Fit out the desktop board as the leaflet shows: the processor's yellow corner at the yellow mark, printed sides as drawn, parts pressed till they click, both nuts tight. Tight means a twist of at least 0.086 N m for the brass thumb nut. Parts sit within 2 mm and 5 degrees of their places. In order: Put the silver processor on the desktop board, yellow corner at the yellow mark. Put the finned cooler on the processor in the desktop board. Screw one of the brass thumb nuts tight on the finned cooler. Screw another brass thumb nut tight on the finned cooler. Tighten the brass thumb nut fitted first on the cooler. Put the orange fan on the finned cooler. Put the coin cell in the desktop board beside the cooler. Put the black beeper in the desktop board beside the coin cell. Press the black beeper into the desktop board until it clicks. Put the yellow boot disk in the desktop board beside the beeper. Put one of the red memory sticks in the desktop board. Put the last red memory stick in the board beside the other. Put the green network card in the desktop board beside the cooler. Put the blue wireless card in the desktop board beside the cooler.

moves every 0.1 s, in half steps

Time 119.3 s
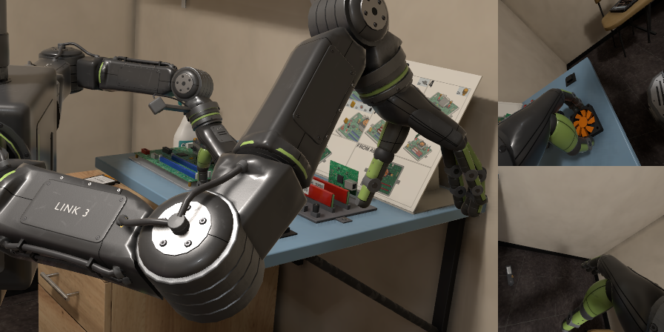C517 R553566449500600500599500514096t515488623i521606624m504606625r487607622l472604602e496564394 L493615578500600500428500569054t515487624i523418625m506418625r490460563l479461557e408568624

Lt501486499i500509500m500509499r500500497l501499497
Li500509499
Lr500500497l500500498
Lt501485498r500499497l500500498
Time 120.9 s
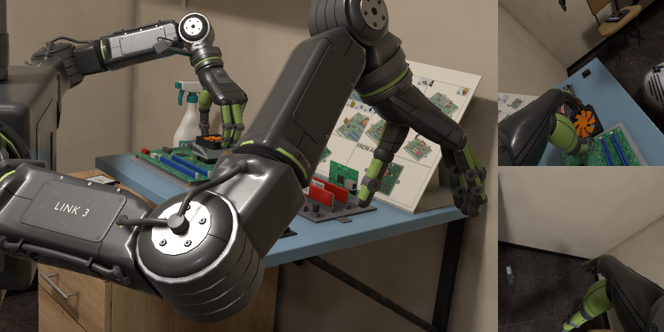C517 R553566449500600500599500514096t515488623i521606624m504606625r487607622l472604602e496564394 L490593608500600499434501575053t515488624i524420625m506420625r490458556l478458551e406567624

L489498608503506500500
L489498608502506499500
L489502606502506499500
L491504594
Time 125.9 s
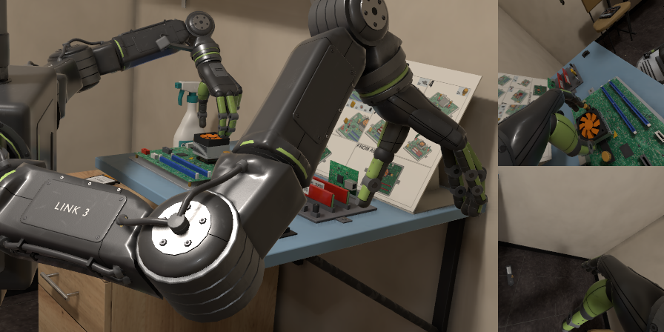C517 R553566449500600500599500514096t515488623i521606624m504606625r487607622l472604602e496564394 L487595640500600501439499579066t515494625i524412626m506413625r490459564l478461558e414567624

Lt500507500i496491500m499522490r500501501l500499501
Lt500514500i494486500m499536472r500501501
Lt500515498i493486498m500534461r500500501l501500501
Lt500510498m503519463r500500501
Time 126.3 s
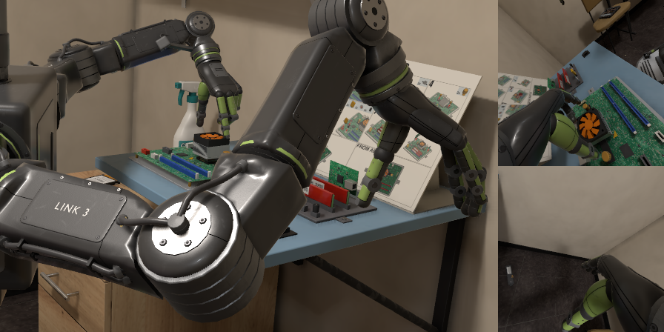C517 R553566449500600500599500514096t515488623i521606624m504606625r487607622l472604602e496564394 L487595640500600501439499579069t515508624i517397625m505450597r490460565l478460559e414567624

Li498497499
Ll500500501
Lm500500497
L498496497t501496501i500502501
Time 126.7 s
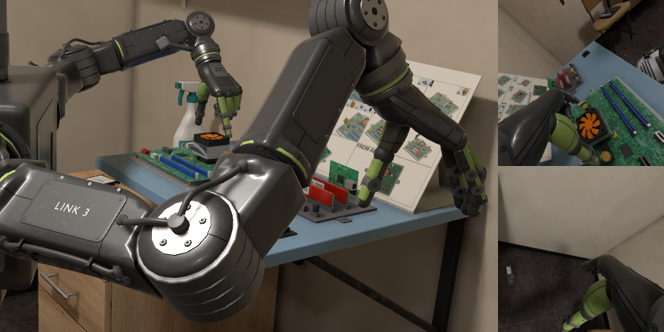C517 R553566449500600500599500514096t515488623i521606624m504606625r487607622l472604602e496564394 L487595640500600501439499579071t515512623i515395624m506457575r490460566l479461560e414567624

L499492496500498500500t500484501i499511501
L502486493500492500500t500484501i500511501
L511482482499484498500t500488500i500513500
L522480466499476498500t500488500i500512500
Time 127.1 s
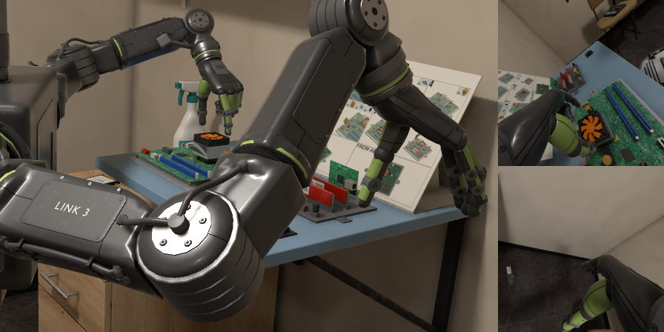C517 R553566449500600500599500514096t515488623i521606624m504606625r487607622l472604602e496564394 L489593638500600500434500575048t515495624i515408625m506456574r490460566l478461560e413567624

L536484448499466498500t500486500i500513500
L548490434499458498500t500487500i500512500
L554494425499452498500t500490500i500512500
L557496420499448498500t500492500i500512500
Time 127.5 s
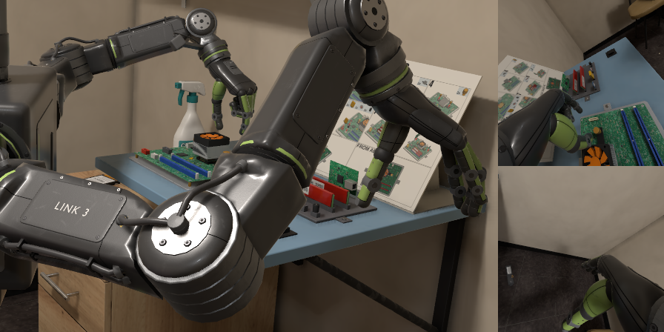C517 R553566449500600500599500514096t515488623i521606624m504606625r487607622l472604602e496564394 L498591625501600500415501552025t515480624i515424625m506456574r490460566l478461560e410567624

L560498417499446496500t500501500i500502500
L560498417499446496500t500501500i500501500
L559498416500446497500t500500499i500501500
L558498417500446497500t501492499i501509499m500500499r500500499l501500499
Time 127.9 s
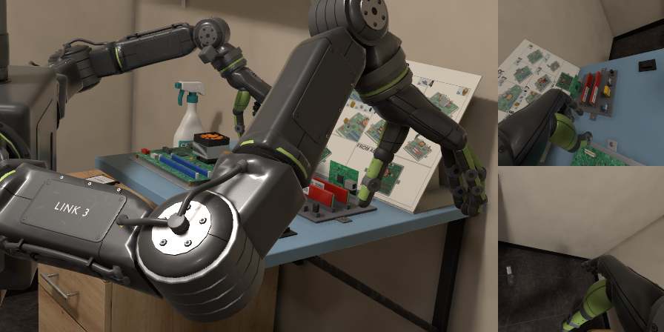C517 R553566449500600500599500514096t515488623i521606624m504606625r487607622l472604602e496564394 L512592607503600500401503515021t515479624i515429625m506457574r490460566l478461560e416567624

L560496417499446496500t500495500i500504500m499500500r501500500l501500500e576496491
L560496417499446496500t500495499i500505499m500500499r500500499l500500499e592490483
L559504418500446497500t499501500i499499500m500500501r500500501l500501500
L557514422500446497500t500498500i500503500m500500501r499500500
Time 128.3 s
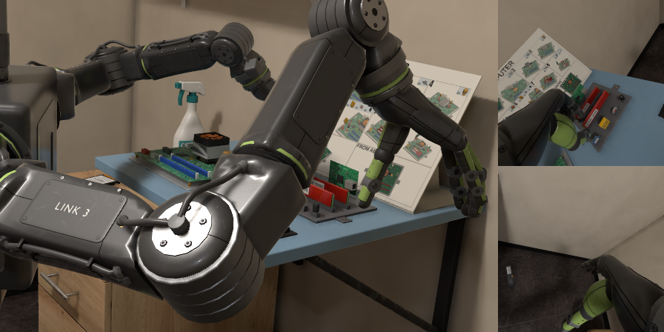C517 R553566449500600500599500514096t515488623i521606624m504606625r487607622l472604602e496564394 L525592589505600501403505475012t515473623i515435625m506457574r490460566l479461559e436566621

L545532434502448496500t501492499i501509498m500500498r500499498l500500498
L531556452503450498500t500501501i500498501m500500499r500500499l500500499
L517556472502462499500i499495501m500500501r500500501l500500501
L506540488500476497500t499505501
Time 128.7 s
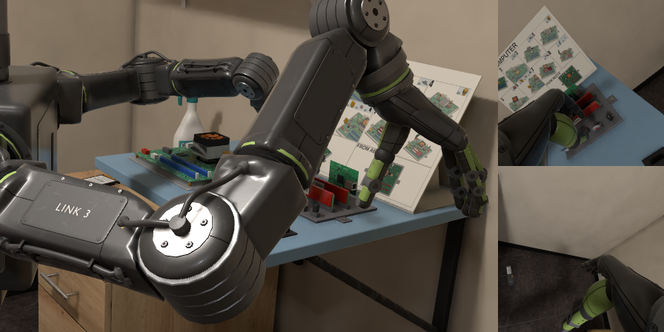C517 R553566449500600500599500514096t515488623i521606624m504606625r487607622l472604602e496564394 L533602579505600504418507443011t515472624i515435625m506457573r490460565l478461559e453569614

L500522497499488498500
L498512501500494500500
L498504501
hold
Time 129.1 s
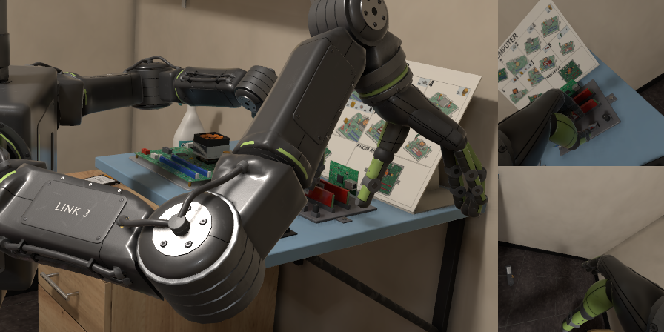C517 R553566449500600500599500514096t515488623i521606624m504606625r487607622l472604602e496564394 L534606578506600505422507438014t515474624i515433626m506457575r490460566l478461560e455570613

L499498498
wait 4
L498498501
hold
hold
L494504499t500497500i500503500
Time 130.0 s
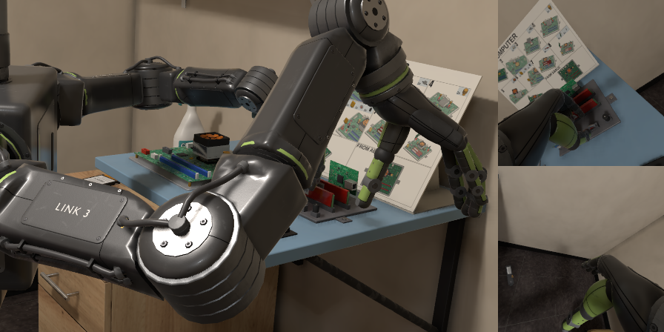C517 R553566449500600500599500514096t515488623i521606624m504606625r487607622l472604602e496564394 L534606578506600505422507438014t515474624i515433626m506457575r490460566l478461560e455571613

L493510498t500494500i500506500
L495516496
L496518498t500495500i501506500
L497514500t500495500i501506500
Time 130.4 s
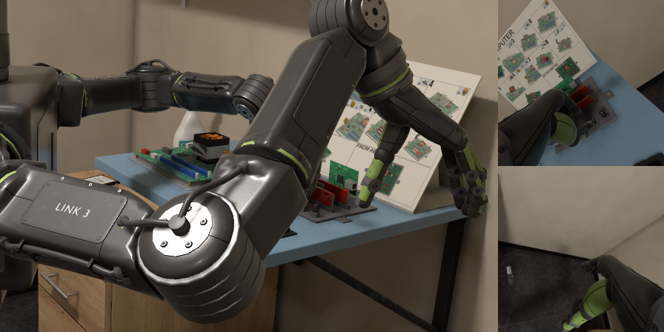C517 R553566449500600500599500514096t515488623i521606624m504606625r487607622l472604602e496564394 L533610578506600505422507438004t515467625i516440626m506457575r490460566l478461560e454572613

L497510500t500495500i501506500
Lt500495500i501506500
Lt500495500i501506500
Lt500495500
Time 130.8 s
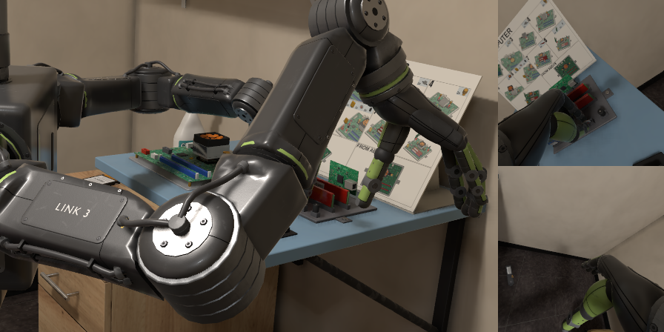C517 R553566449500600500599500514096t515488623i521606624m504606625r487607622l472604602e496564394 L533611578506600504422507438000t515462625i517446626m506457575r490460566l478461560e454573613

Lt500499499
Lt500494498i500507498m500500499r500500499l501500499
Lt501490496i501511496m500500497r500500497l501500497
Lt501487495i502513495
Lm500500497r500500497l501500497
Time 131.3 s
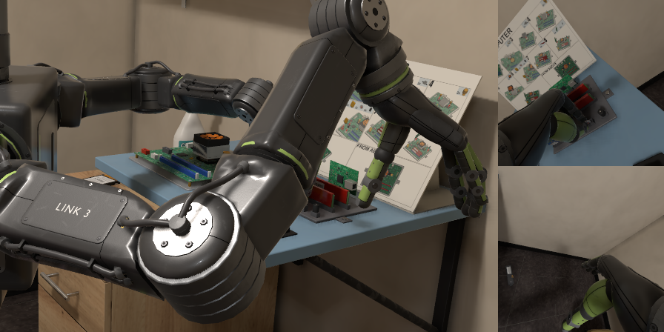C517 R553566449500600500599500514096t515488623i521606624m504606625r487607622l472604602e496564394 L533611578506600504422507438000t515461624i516448626m506457572r490460563l479461557e454573613

Lm500500497r500500497l501499497
Lt501489496m500500497
Lm500500497r500500497l500500498
Lm500500497l500500498
Lm500500497r500499497l500500498
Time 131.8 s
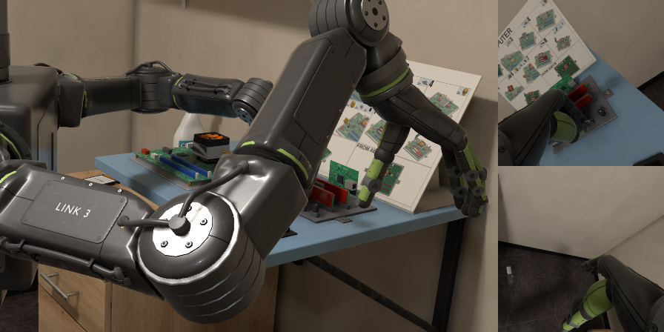C517 R553566449500600500599500514096t515488623i521606624m504606625r487607622l472604602e496564394 L533611578506600505422507438000t515461624i516448626m506456567r490460560l479461553e454573613

L499494498
L499490498m500500497r500499498l500499499
L497482500
L497474500
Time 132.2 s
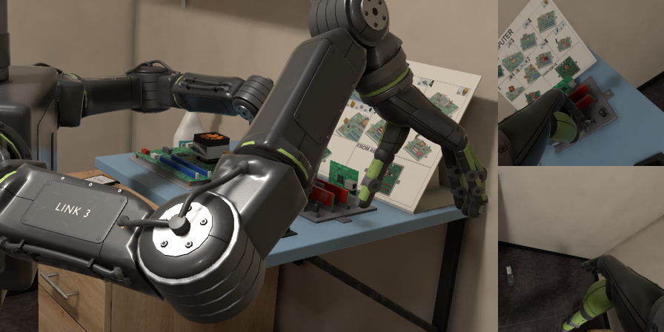C517 R553566449500600500599500514096t515488623i521606624m504606625r487607622l472604602e496564394 L533609578506600505422507438000t515461624i516448626m506456564r490459557l478460552e454572613

L497454502497500500500m500499499r500499499l500499499
L490434507496500498500e492472506
L472424526495500496500e466468518
L452428546494500495500r499499499
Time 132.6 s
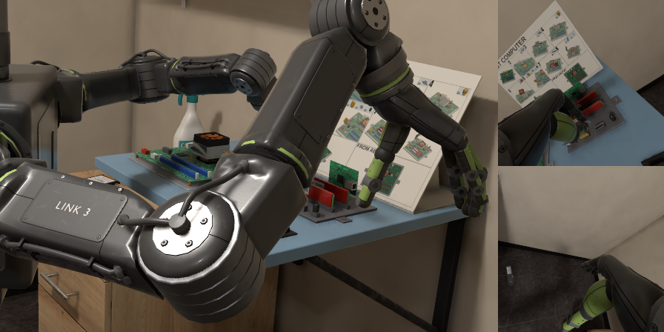C517 R553566449500600500599500514096t515488623i521606624m504606625r487607622l472604602e496564394 L530597581507600502422507438000t515461624i516448626m506455563r490458556l478459551e451567615

L434454565494498495500
L425478574494498495500
L420492580492498496500
L419498578493500498500
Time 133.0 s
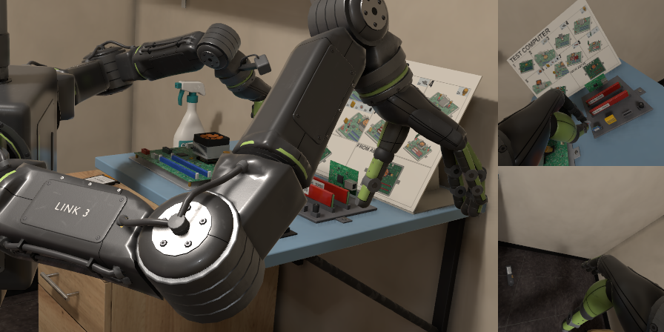C517 R553566449500600500599500514096t515488623i521606624m504606625r487607622l472604602e496564394 L515590596511599497423507437000t515461624i516448626m506455563r490457556l478459551e428567623

L420498577495500496500
L420498577494498495500
L419498578492498496500
L417498580493498498500
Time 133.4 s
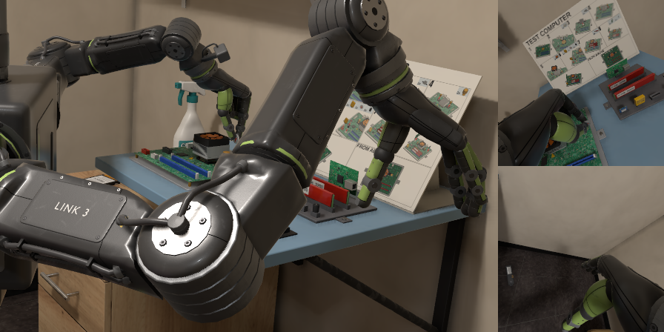C517 R553566449500600500599500514096t515488623i521606624m504606625r487607622l472604602e496564394 L497591613514599492424506436000t515461624i516448626m506455563r490457556l478459551e401566623

L419496578495498496500e391504474
L420498577494500495500e404510469
L420498577494500495500e415512466
L420498577494498495500e426510465
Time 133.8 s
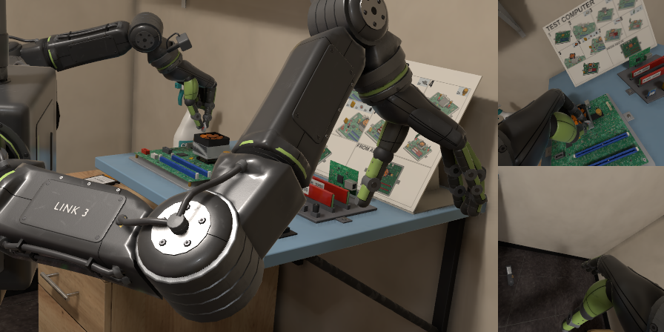C517 R553566449500600500599500514096t515488623i521606624m504606625r487607622l472604602e496564394 L480591631518598488424506435000t515461624i516448626m506455563r490457556l478459551e379568616

L420504577494498495500e436512465
L424514575495498496500e449514468
L438536561495498496500
L457556542495500496500
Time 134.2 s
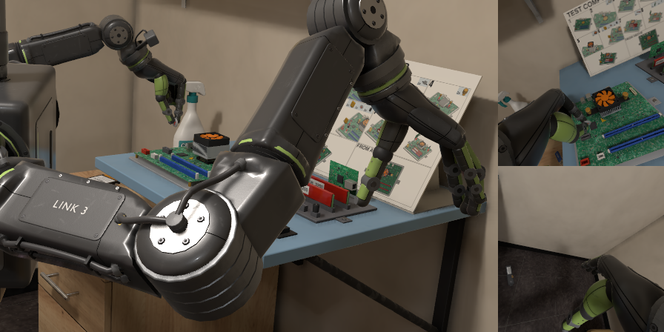C517 R553566449500600500599500514096t515488623i521606624m504606625r487607622l472604602e496564394 L464595646521596484425505434000t515461624i516448626m506455563r490457556l478459551e368570610

L475552524498500497500
L490534507
L499518498
L500508497
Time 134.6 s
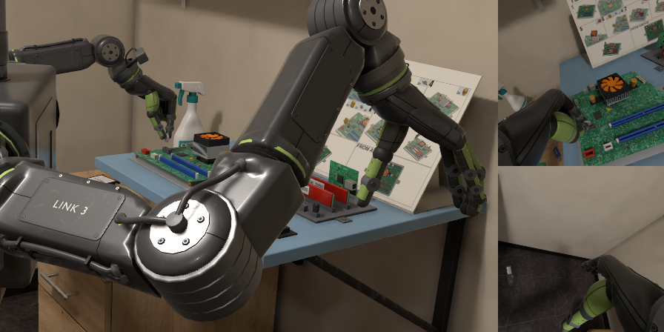C517 R553566449500600500599500514096t515488623i521606624m504606625r487607622l472604602e496564394 L460604650523596482425506434000t515461624i516448626m506455563r490457556l478459551e365572607

L502502499
L502502499
hold
L500498497
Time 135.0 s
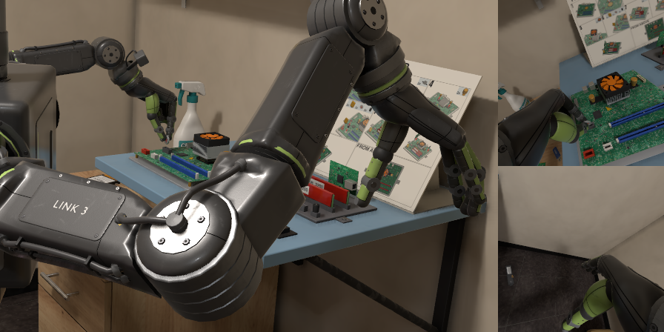C517 R553566449500600500599500514096t515488623i521606624m504606625r487607622l472604602e496564394 L461604650523596483425506434000t515461624i516448626m506455563r490457556l478459551e365572607

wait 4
L503498498
hold
hold
hold
L500500497500498500500
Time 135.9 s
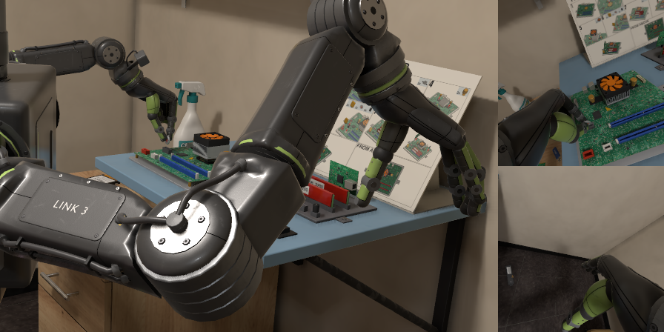C517 R553566449500600500599500514096t515488623i521606624m504606625r487607622l472604602e496564394 L461604650523596483425506434000t515461624i516448626m506455563r490457556l478459551e365572607

L502502499500496497500
L500504500500494497500
L500504500502494499500
L500504500
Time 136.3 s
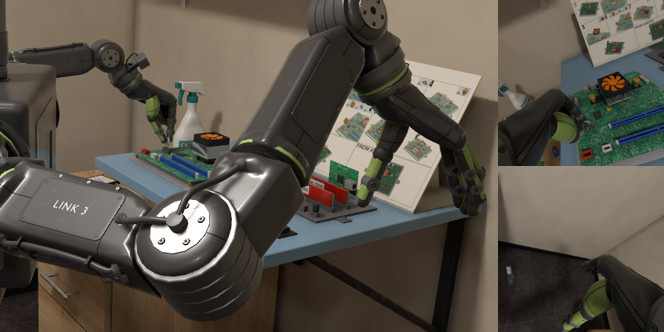C517 R553566449500600500599500514096t515488623i521606624m504606625r487607622l472604602e496564394 L461606650525596484428507431000t515461624i516448626m506455563r490457556l478459551e364572607

L502504499
L502506499
L500506497
L499504498
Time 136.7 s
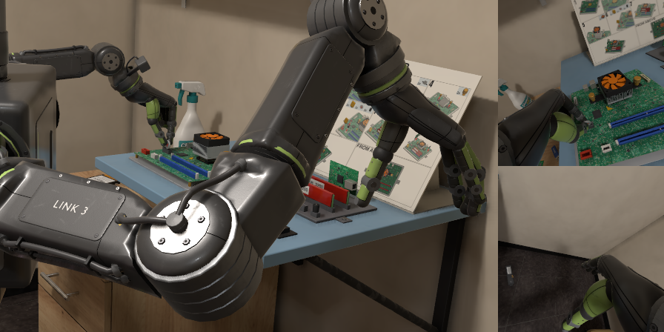C517 R553566449500600500599500514096t515488623i521606624m504606625r487607622l472604602e496564394 L461607650525596484428507431000t515461624i516448626m506455563r490457556l478459551e364572607

L499504498
hold
hold
hold
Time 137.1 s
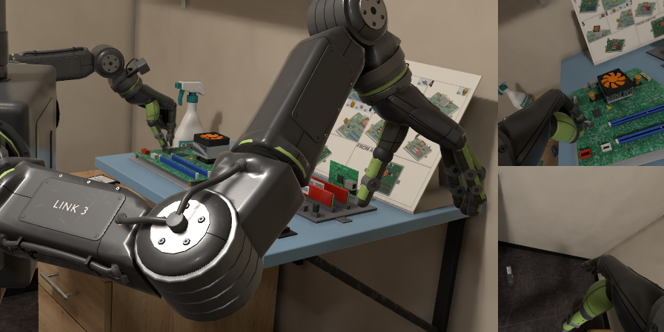C517 R553566449500600500599500514096t515488623i521606624m504606625r487607622l472604602e496564394 L461608650525596484428507431000t515461624i516448626m506455563r490457556l478459551e364572607

L502496496512500509500t503487495i503514494
L504496492523500518500t503486495i503515494e508486507
L506496491527500520500e508484507
L506498491526500521500e511484512
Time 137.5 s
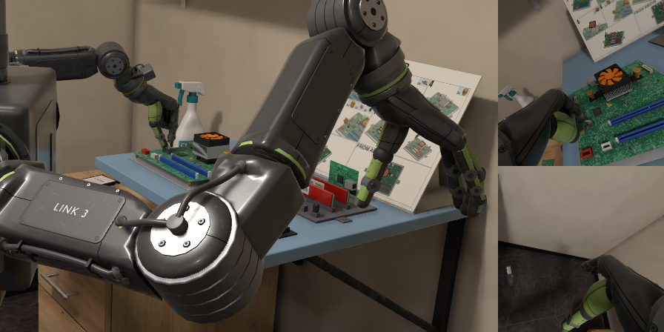C517 R553566449500600500599500514096t515488623i521606624m504606625r487607622l472604602e496565394 L461608650515599497427509432000t516460624i519448626m506455563r490457556l478459551e365570607

L506498491526500521500e517484512
L507500492526500521500i500516493e514488512
L504504495517500512500
L500510497
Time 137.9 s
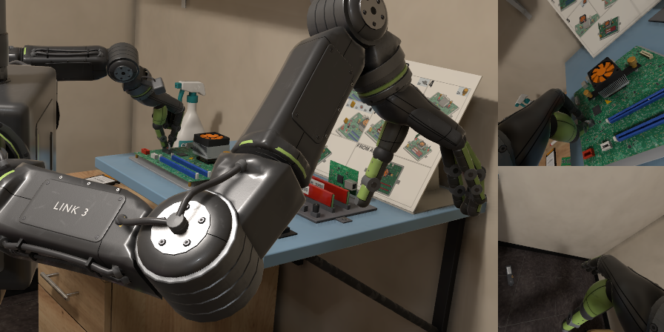C517 R553566449500600500599500514096t515488623i521606624m504606625r487607622l472604602e496564394 L462608649502599514426511433000t515460624i517448626m506455563r490457556l478459551e368567610

L498510497
hold
L499504498
L500500500
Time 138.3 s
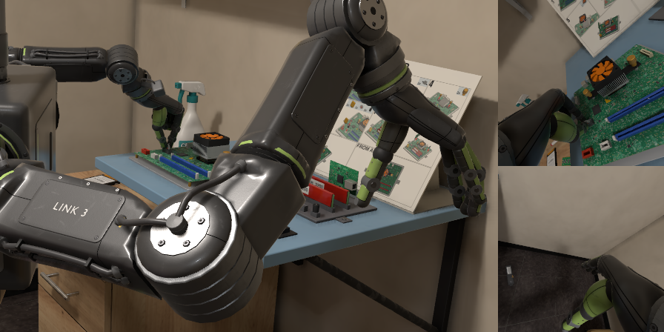C517 R553566449500600500599500514096t515488623i521606624m504606625r487607622l472604602e496564394 L462609649502599515426511433000t515460624i517448626m506455563r490457556l478459551e367567610

L502496499
L500494497
hold
hold
